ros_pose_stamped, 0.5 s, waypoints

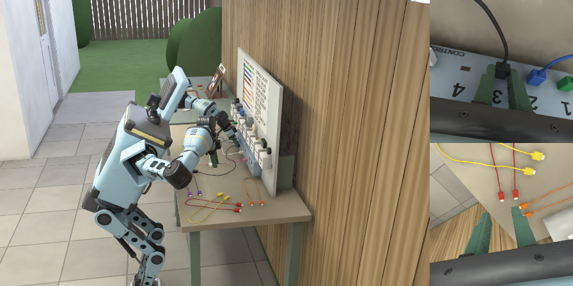R 404 -322 252, 20 -6 -98, 30 95 1, 30. L 634 302 65, 49 1 -87, 0 100 1, 19. Base. Camera 134 -2100 1160, 14 90 -41, 99 -15 0
right_pose: {position: {x: 0.4044, y: -0.3218, z: 0.2522}, orientation: {x: 0.152, y: 0.983, z: -0.013, w: 0.104}}
right_gripper: {position: 0.0297}
left_pose: {position: {x: 0.6345, y: 0.3019, z: 0.0647}, orientation: {x: -0.002, y: 0.967, z: 0.003, w: 0.254}}
left_gripper: {position: 0.0187}
base: {forward: 0.0000, left: 0.0000, turn_left: 0.000}

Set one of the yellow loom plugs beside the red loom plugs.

right_pose: {position: {x: 0.4057, y: -0.3209, z: 0.2511}, orientation: {x: 0.148, y: 0.984, z: -0.013, w: 0.104}}
right_gripper: {position: 0.0367}
left_pose: {position: {x: 0.6346, y: 0.3018, z: 0.0669}, orientation: {x: 0.001, y: 0.966, z: 0.002, w: 0.260}}
left_gripper: {position: 0.0297}
base: {forward: -0.0001, left: 0.0000, turn_left: 0.000}
